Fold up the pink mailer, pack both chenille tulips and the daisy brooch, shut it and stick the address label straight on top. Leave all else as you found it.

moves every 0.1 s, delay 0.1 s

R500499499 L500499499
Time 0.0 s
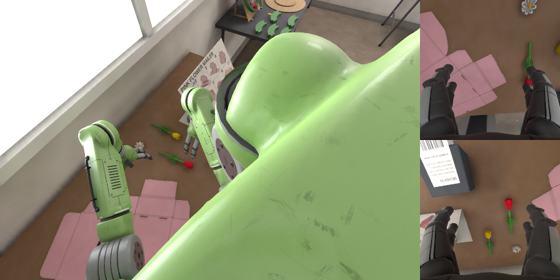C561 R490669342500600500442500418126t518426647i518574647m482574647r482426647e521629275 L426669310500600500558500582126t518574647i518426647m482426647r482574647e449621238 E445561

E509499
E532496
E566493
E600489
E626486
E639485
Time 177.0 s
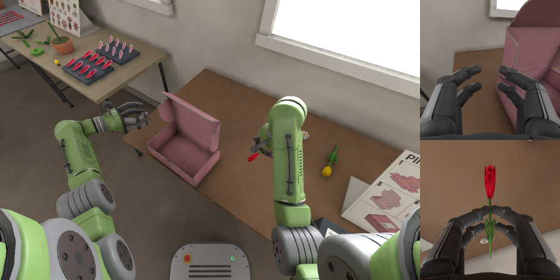C555 R553643341509597524442485580000t518493646i518508645m482517645r482482645e549617256 L432637379580521556557500418030t519523646i518477646m482477646r482523647e425614281 E500555

R446501466504520507500e500500475
R447501463504519507500e502502478
R448501463504519507500e504501483
R448502463504519507500e503501489
R447501464503520507500e500499497
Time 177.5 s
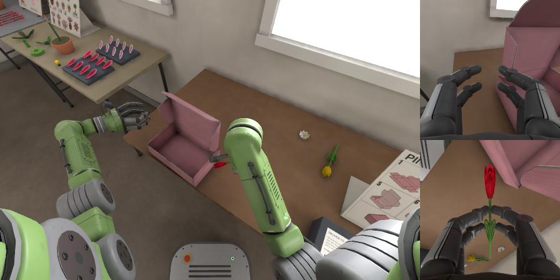C555 R521643326508595531478472593000t518493646i518508645m482517645r482482645e549618245 L432637380580521556557500418030t519523646i518477646m482477646r482523647e425614281 E500555

R446502469503520507500e493500505
R445501488503522507500e478498517
R445502509503523507500
R450502530503522507500
R455502543503520506500
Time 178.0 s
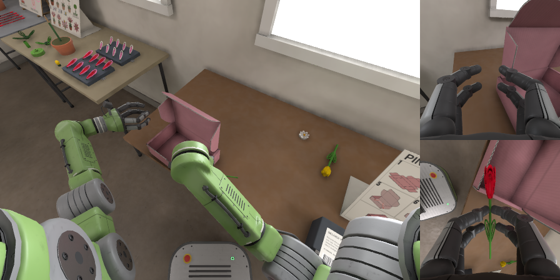C555 R493644317510593534517465592000t518493646i518508645m482517645r482482645e541617251 L432637380580521556557500418030t519523646i518477646m482477646r482523647e425614282 E500555

R459501549503519506500
R461500549504519506500t500511495i500484493m500494498r500505499
R461500549504519506500
R464500547504518506500
R477499531503511504500
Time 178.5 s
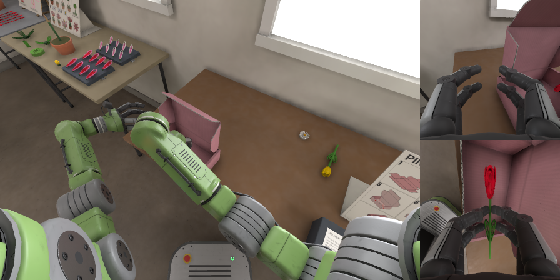C555 R472645340515593534551463578000t518493646i518509646m482517645r482482645e518609270 L432637379580521556557500418030t519523646i518477646m482477646r482523647e425614281 E500555

hold
hold
hold
R502499500501500501500
R501502501
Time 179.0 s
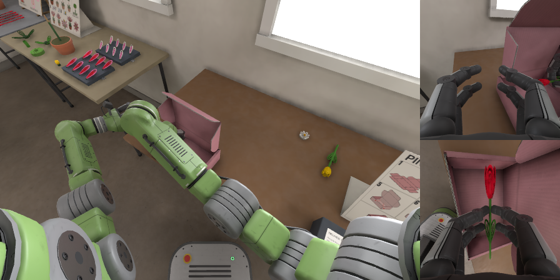C555 R466645348515593534559463572000t518493646i518508646m482517645r482482645e513605276 L433637379580521556557500418030t519523646i518477646m482477646r482523647e426614281 E500555

R505513506498500499500
R509524511496500497500
R512530515495500496500
R512530515496500497500
R512529513497500498500
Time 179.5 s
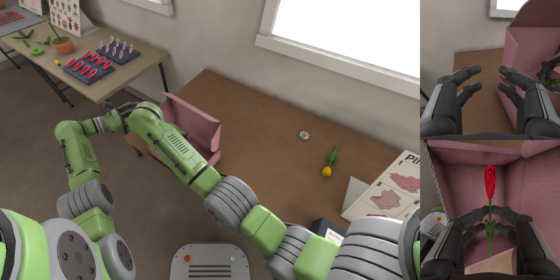C555 R469653352519593530558465573000t518493646i518508646m482517645r482482645e512606280 L433637379580521556557500418030t519523646i518477646m482477646r482523647e426614281 E500555

R512528512498499498500
R510526510
R509524509
R506521505
R503516502
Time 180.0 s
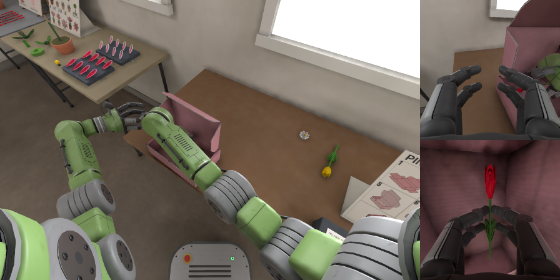C555 R473667358521594527557466575000t518493646i518508646m482517645r482482645e513609284 L433637379580521556557500418030t519523646i518477646m482477646r482523647e426614281 E500555

R501508499
R500502499
hold
hold
Rt500508496i500488494m500496498r500504498
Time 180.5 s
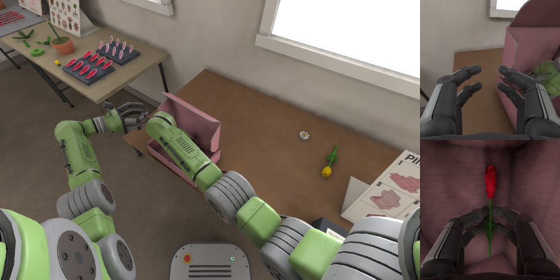C555 R474672359521594527557465575000t518493646i518509646m482517645r482482645e513611284 L433637379580521556557500418030t519523646i518477646m482477646r482523647e425614281 E500555

Rt500503499i500496499m500499500r500501500
Rt500499500i500501500m500501500r500499500
Ri500501500m500501500r500499500
Rt500498500i500501500m500502500r500498500
Rt500498500i500502500m500502500r500497500
